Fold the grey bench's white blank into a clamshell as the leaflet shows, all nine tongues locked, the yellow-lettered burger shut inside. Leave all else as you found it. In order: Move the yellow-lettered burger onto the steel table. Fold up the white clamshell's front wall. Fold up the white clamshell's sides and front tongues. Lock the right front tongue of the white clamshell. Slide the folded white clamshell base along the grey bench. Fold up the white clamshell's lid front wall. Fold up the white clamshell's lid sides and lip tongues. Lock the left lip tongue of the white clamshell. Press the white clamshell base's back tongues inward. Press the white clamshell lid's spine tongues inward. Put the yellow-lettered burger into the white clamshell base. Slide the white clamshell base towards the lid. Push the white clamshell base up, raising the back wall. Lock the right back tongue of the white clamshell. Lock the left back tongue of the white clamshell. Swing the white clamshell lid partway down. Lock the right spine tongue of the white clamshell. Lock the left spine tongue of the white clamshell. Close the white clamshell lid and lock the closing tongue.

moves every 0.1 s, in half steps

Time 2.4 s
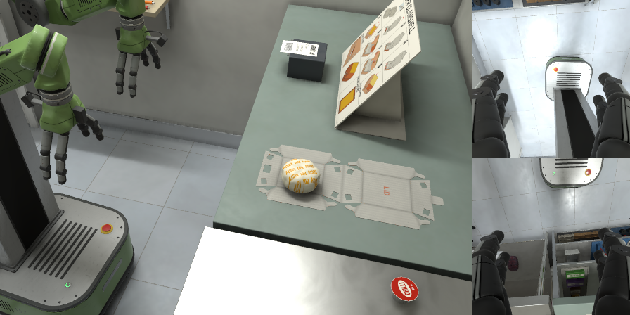C543 R416668431500600500531500595126t518426647i518574647m482574647r482426647e346633442 L440668510500600500469500405126t518574647i518426647m482426647r482574647e373632538

R498500500 L498500500
R498494500 L498494500
R498482500e500482500 L498482500e500482500
R500466502e500466500 L498466502e500466500
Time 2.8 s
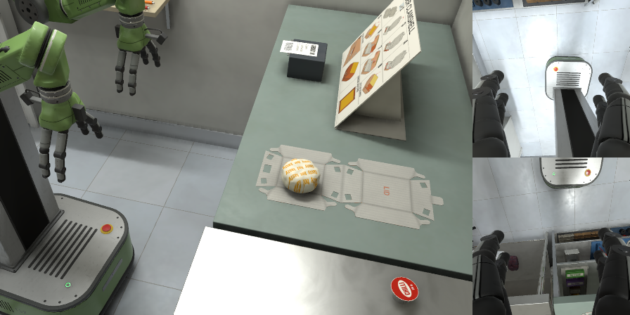C543 R416665431500600500531500595126t518426647i518574647m482574647r482426647e346631442 L440665510500600500468500405126t518574647i518426647m482426647r482574647e373631538

R500450500e502454500 L500450502e502458498
R498448500e500454500 L500448500e502456498
R498450500e500454500 L498450500e502454500
R498454502e500456500 L498454500e500454500
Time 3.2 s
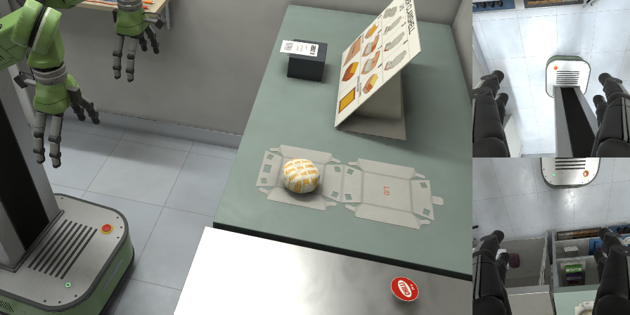C543 R416655431500600500531500595126t518426647i518574647m482574647r482426647e346621442 L440655510500600500468500405126t518574647i518426647m482426647r482574647e374621538

R500454502e500456500 L498454500e500456500
R498458500e500458500 L498460500e498456500
R498470500e500468500 L500470500e498464502
R498486500e500484500 Le498482500
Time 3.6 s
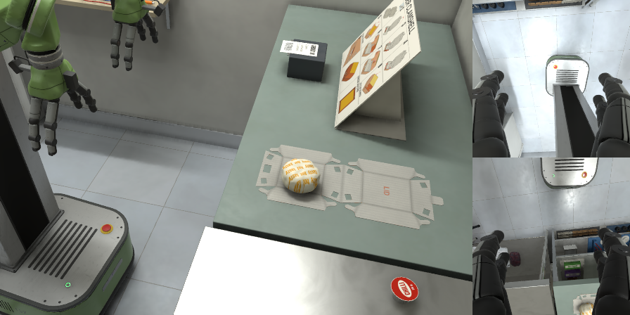C543 R416647431500600500531500595126t518426647i518574647m482574647r482426647e346613442 L440647510500600500468500405126t518574647i518426647m482426647r482574647e373612538

L498496502
hold
hold
hold
R504502500500490500500 L507520531517494496500
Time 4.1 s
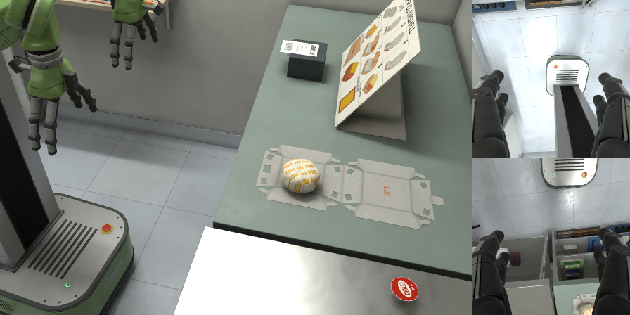C543 R416647431500600500531500595126t518426647i518574647m482574647r482426647e346612442 L440647510500600500469500405126t518574647i518426647m482426647r482574647e373612538

R508508499500482500500 L516540562535490494500
R510512497500476502500 L518546578543488490500
R512512497500476502500 L520540582545488489500
R512510497500474500500 L521532585550490485500
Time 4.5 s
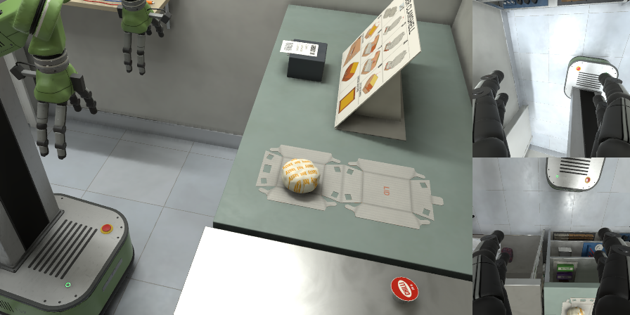C543 R419650430499600500516500599126t518426647i518574647m482574647r482426647e348613442 L444656525505596527477528407126t518574647i518426647m482426647r482574647e373615538

R512510497500472500500 L525524585554494482500
R515512495498470500500 L527514583554498480500
R517512496498470500500 L530502580555500478500
R517512496500468502500 L533490570557506474500
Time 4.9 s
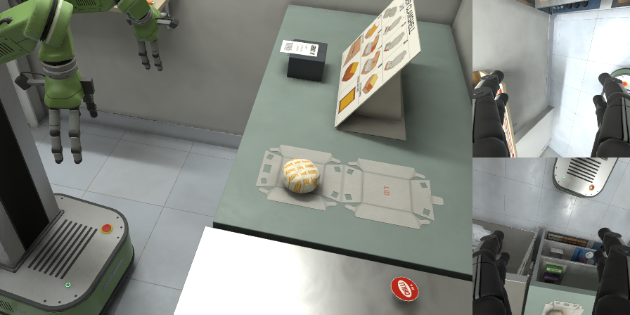C543 R422652430498600499498501600126t518426647i518574647m482574647r482426647e351614441 L449659541514581557485559421126t518574647i518426647m482426647r482574647e372621539

R516512498500468502500 L538480560557510472500
R517512496500466500500 L544470545555516470500
R519512496500466500500 L547462529556522468500
R521512496500466500500 L549454509556530468500
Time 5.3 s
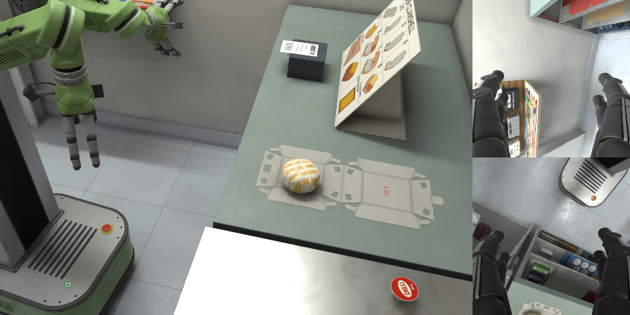C543 R426655428497600499471500596126t518426647i518574647m482574647r482426647e355614441 L460652554536543583496589455126t518574647i518426647m482426647r482574647e370625540

R521512496500464500500 L553450489554536467500
R521512496500462500500 L554448463550544467500
R521512496502462502500 L552450441548548469500
R523512496502462502500 L545454416547554473500
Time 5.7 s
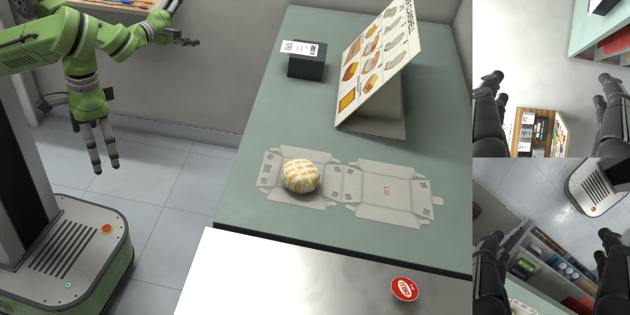C543 R431658428496600499446499584126t518426647i518574647m482574647r482426647e359614440 L472641547565502576511599488126t518574647i518426647m482426647r482574647e368629542

R523512494500462500500 L539460395545560475500
R523510494500462500500 L529472374542564478500
R524510497502460500500 L517484359540568482500
R524508497502460498500 L500500345539572488500
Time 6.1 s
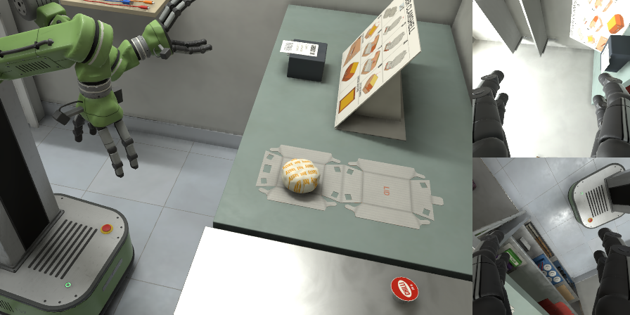C543 R436661426495600498424498565126t518426647i518574647m482574647r482426647e364613439 L479634521588472538526596510126t518574647i518426647m482426647r482574647e367631545

R524510497500460498500 L485514336539574492500
R526508497500460500500 L467530332539574496500
R526508497502460500500 L451546334540572502500
R526506497502462500500 L432562340542572506500
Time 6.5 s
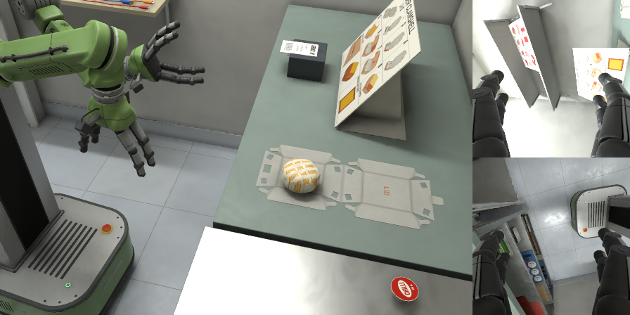C543 R442663426496600498408497540126t518426647i518574647m482574647r482426647e370612438 L473640485592466482537591520126t518574647i518426647m482426647r482574647e366633549

R526506497500462498500 L417574351541570508500
R526504499500460498500 L405588367543566513500
R524504499502460500500 L395596385547562515500
R524504499502462500500 L389604406549558515500
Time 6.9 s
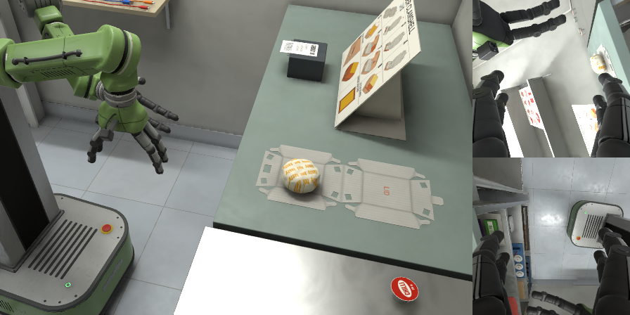C543 R447664425496600498401496516126t518426647i518574647m482574647r482426647e375611438 L457655459578483440540587527126t518574647i518426647m482426647r482574647e366633552

R526504497502462498500 L387606426549552515500
R526504497502462498500 L391608450551546513500
R526502499502464498500 L393606469553540512500
R524502499500464498500 L403600488553534510500
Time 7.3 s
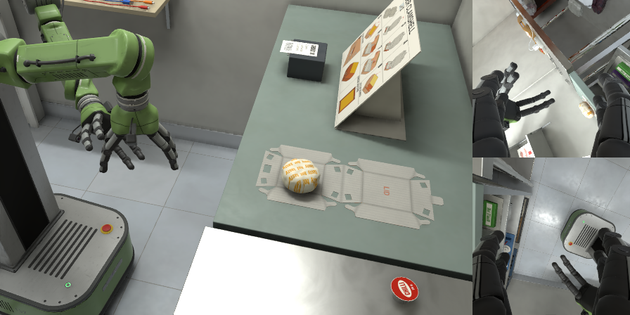C543 R454665424496600499401496484126t518426647i518574647m482574647r482426647e380610437 L432681445551519416545577545126t518574647i518426647m482426647r482574647e366632556

R524500501500464498500 L409594503552530507500
R522500498502466498500 L424584518550524503500
R522500498502466498500 L437574530549518497500
R522498498500468498500 L452558537545512493500
